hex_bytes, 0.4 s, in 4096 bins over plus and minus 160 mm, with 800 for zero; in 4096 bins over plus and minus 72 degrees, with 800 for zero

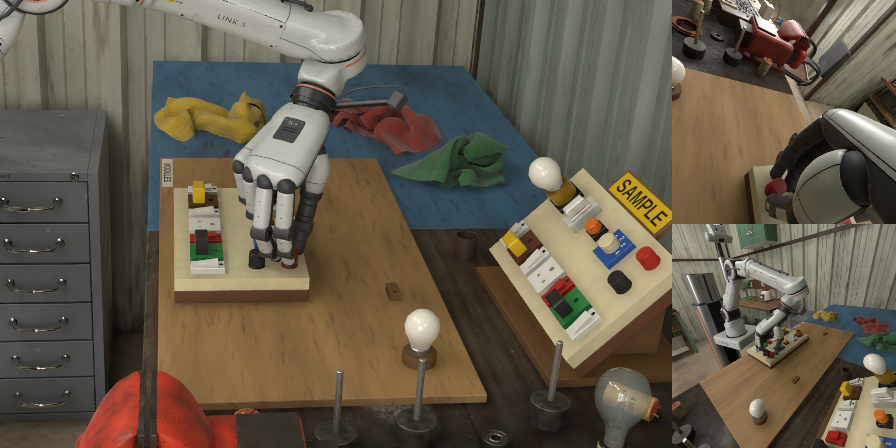R -25 676 1413, 0 100 0, -50 0 -87, 15, tips 23 48 177, 33 87 178, 9 82 178, -14 61 80, -31 59 72. Base. Camera 755, 2 41 91, 100 -6 0

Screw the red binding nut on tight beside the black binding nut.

8068127858017FC46DCD37F97C580080484D8027FF85D7FF8037F284E8027E1856800800800
